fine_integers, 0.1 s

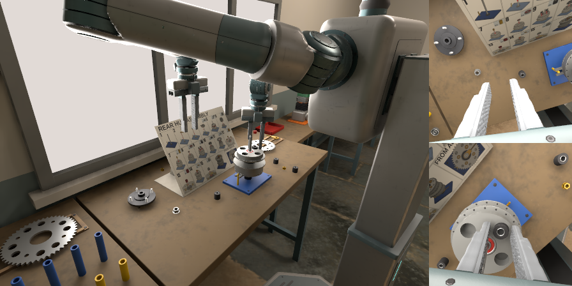R 396 17 157, 0 0 -100, -71 -70 0, 33. L 439 320 298, 0 0 -100, -1 -100 0, 32. Base. Camera -228 752 579, 71 -58 -40, -63 -78 1
39553,1693,15698,-28981,12081,-36,3345,43861,31958,29761,31393,-130,19,3151,0,0,0

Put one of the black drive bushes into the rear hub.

39575,1363,17115,-28913,12053,-68,4545,43858,31967,29766,31401,-133,21,3151,-1,6,3
